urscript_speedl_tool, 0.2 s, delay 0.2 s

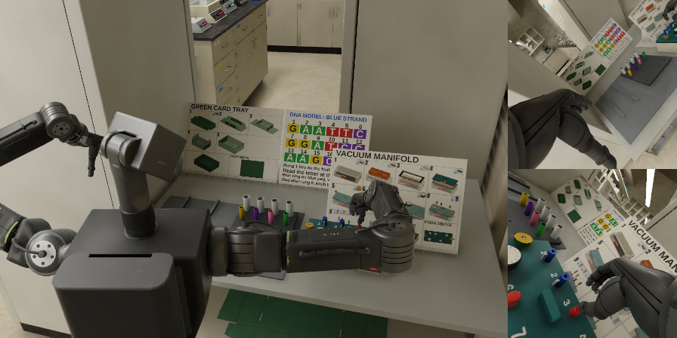R 287 852 1144, -2 99 14, -15 -15 98, 26, tips 12 20 105, 20 59 106, 5 59 105, -8 33 55, -18 33 50. L -446 606 1095, 0 100 0, -46 0 -89, 81, tips 13 10 103, 18 -89 104, 3 -90 105, -11 -90 102, -24 -88 86. Base. Camera 1780, -2 50 86, 100 4 0

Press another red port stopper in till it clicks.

speedl(in_tool([0.000, -0.010, 0.030, 0.00, 0.00, 0.00]), a=5) # right
rq_move(170) # right
set_thumb([0.000, 0.000, 0.000]) # right
set_index([0.000, 0.000, 0.000]) # right
set_middle([0.000, 0.000, 0.000]) # right
set_ring([0.000, 0.000, 0.000]) # right
set_little([0.000, 0.000, 0.000]) # right
speedl(in_tool([-0.004, 0.006, 0.000, 0.00, 0.00, 0.00]), a=5) # left
rq_move(0) # left
set_thumb([0.000, 0.000, 0.000]) # left
set_index([0.000, 0.000, 0.000]) # left
set_middle([0.000, 0.000, 0.000]) # left
set_ring([0.000, 0.000, 0.000]) # left
set_little([0.000, 0.000, 0.000]) # left
set_base([0.000, 0.000, 0.00])
